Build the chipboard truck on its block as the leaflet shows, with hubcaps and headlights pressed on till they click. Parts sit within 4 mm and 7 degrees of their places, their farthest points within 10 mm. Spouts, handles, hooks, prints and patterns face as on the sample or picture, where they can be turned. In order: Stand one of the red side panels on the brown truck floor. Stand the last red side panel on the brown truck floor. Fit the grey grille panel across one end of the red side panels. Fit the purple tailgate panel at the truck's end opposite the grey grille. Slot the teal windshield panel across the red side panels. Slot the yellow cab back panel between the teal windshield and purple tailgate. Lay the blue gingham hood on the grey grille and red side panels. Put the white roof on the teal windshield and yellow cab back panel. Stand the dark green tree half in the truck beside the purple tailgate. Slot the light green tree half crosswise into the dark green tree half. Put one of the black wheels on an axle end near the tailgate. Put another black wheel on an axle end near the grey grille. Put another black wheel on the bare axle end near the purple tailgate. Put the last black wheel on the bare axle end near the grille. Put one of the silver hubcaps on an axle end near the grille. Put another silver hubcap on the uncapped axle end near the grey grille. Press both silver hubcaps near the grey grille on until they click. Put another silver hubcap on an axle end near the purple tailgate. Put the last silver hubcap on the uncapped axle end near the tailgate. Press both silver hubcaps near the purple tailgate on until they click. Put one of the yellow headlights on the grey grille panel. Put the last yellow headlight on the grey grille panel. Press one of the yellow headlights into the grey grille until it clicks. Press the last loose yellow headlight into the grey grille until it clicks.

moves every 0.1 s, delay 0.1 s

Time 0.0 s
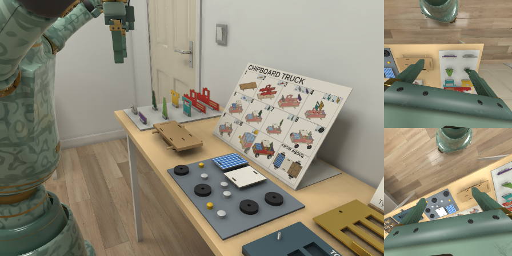C523 R452531433500600501478499598110e446494363 L436542517500600499478501597110e393499575

hold
R499497500 L499497500
R498491500e498493500 L498491500e494486497
R498483499500500499500e496485500 L498483499e490475495
R497477499e494479500 L497476499500500499500e490470494
R498473499e493476501 L498472499e490469494
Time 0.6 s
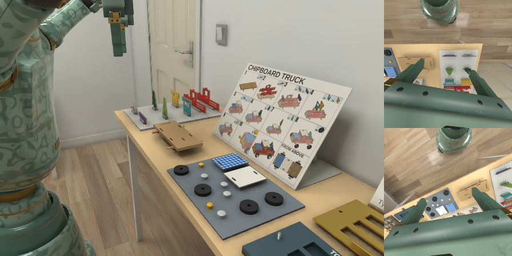C523 R451526433501600501478499598110e445490363 L435536517500600499478501597110e391494574

R500474500e493476501 L500474500e492471494
R500478500e494478500 L500479500e494475496
R500479500e494478500 L500479500e495476496
R500478500e494477500 L500477500e495475496
R500477500e494477500 L499477500e495475495
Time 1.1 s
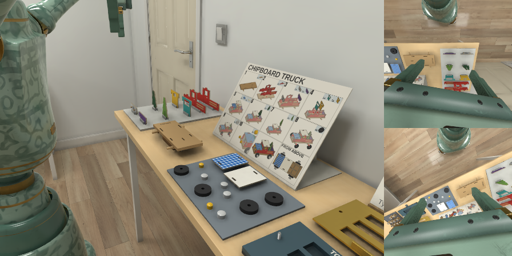C523 R451513433501600501478499598110e441478364 L435523517500600499478501597110e387479571

R500479500e494478500 L500479500e495476496
R500481500e495479500 L500481501e496477496
R501482500e496480500 L501482500e497477496
R501487500e498483500 L500487500e498480497
L500494500500500500500e499489498
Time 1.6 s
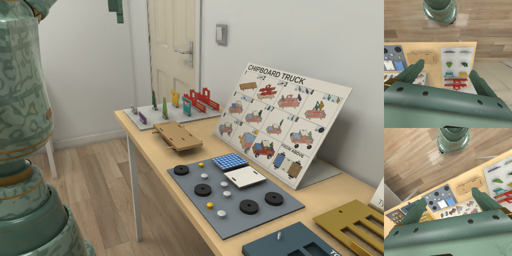C523 R451502433501600501478499598110e438466364 L435513517500600499478501597110e384466569

R500499500500500501500 L500499500
hold
hold
hold
hold
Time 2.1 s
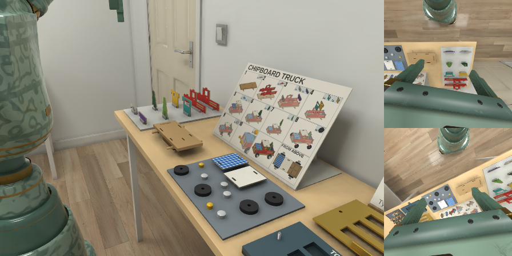C523 R452502433499600501478499598110e438464364 L436512517500600499478501597110e384463568

B501500500
B504499501
B506498501
R501500500 L501500500 B509498502
B512498502
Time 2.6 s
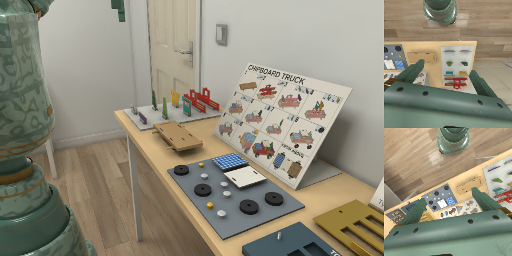C523 R453502434500600501478499598110e440464364 L437512517500600499477501597110e385463568

B515497503
B517496503
B519496503
B521496504
B522495505
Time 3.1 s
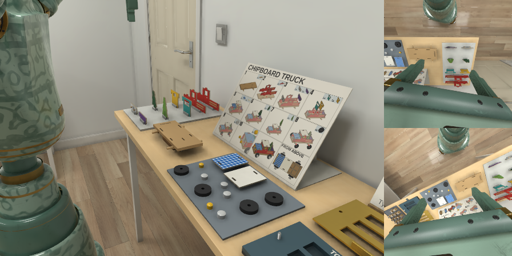C523 R463502435500600501477499597110e449464366 L446512518500600499476501597110e392463569

B524494505
B526494504
B527494505
B528494505
B528494505
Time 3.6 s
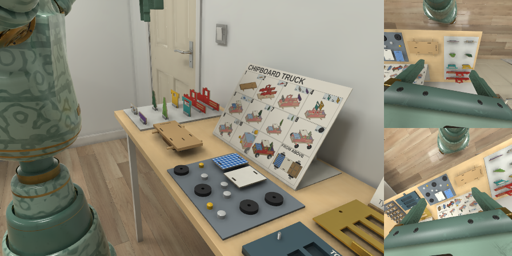C523 R477502437500600501475499597110e464464367 L458512520500600499475501597110e404463570

B528494505
B528494506
B528494505
B528494505
B527494505
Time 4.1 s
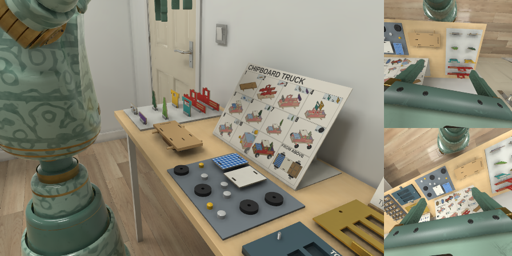C523 R493502440500600501473499596110e481464370 L473512523500600499473501596110e417463571

B525495505
B524495504
B522495504
B520496504
B519496504
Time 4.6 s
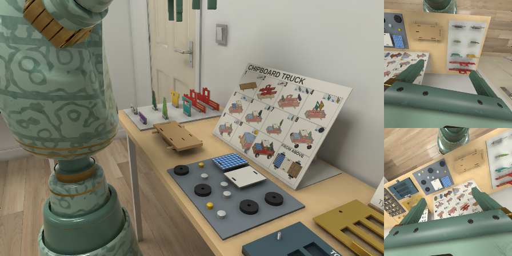C523 R506502443500600501471499596110e496464373 L485512525500600499471501596110e428463573

B517496503
B513497502
B511498502
B509498502
B506499501
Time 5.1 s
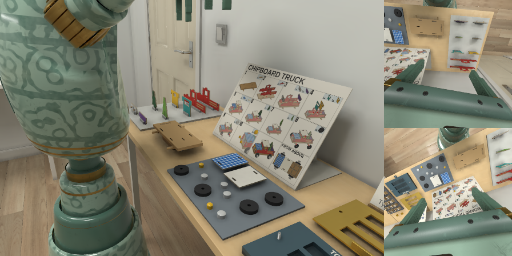C523 R514502444500600501470499596110e505464374 L492512526500600499470501595110e436463574

hold
hold
hold
hold
hold
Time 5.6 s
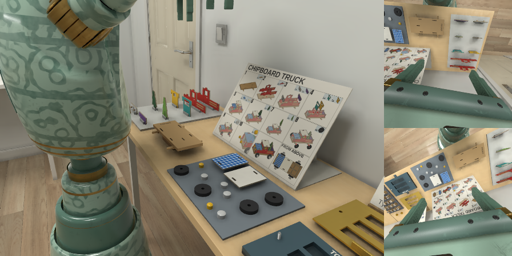C523 R515502445500600501470499596110e507464375 L492512527500600499470501595110e437463574

hold
hold
L499501501500501500500
L497511507500507500500
L494523514500514500500
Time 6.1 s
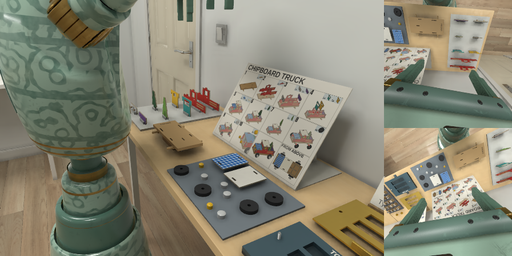C523 R515502445500600501470499596110e507464375 L492513527500600499472501596110e437463574

L492537524500522500500
L491548531500529500460
L495553535500532500460
L500553537501532500460
L507551539501532500460
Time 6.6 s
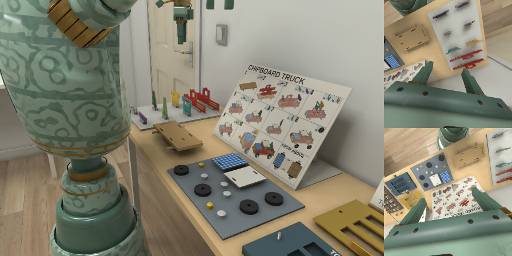C523 R515502445500600501470499596110e507464375 L490536542500600499519501598059e432482585

L514549540501531500469
L521546540501529500500
L527544539500527500500
L532542539500525500500
L535539540501524500500
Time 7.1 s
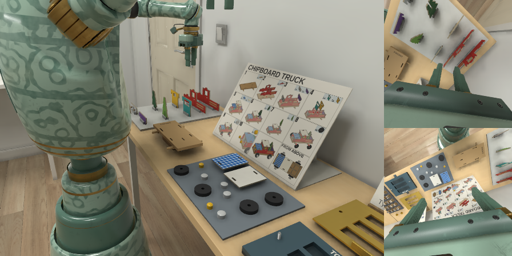C523 R515502445500600501470499596110e507464375 L500562563499600499567502574027e432501589

L535537538501523499500
L533534534500521499500
L523529523501515499500
L513522512501508499500
L506513504
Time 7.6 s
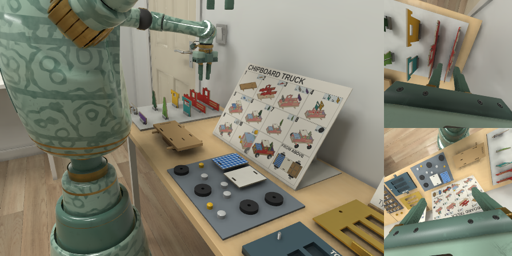C523 R515502445500600501470499596110e507464375 L515581580498600500589502546027e444512584

L503507501
hold
hold
L500499499
hold
hold
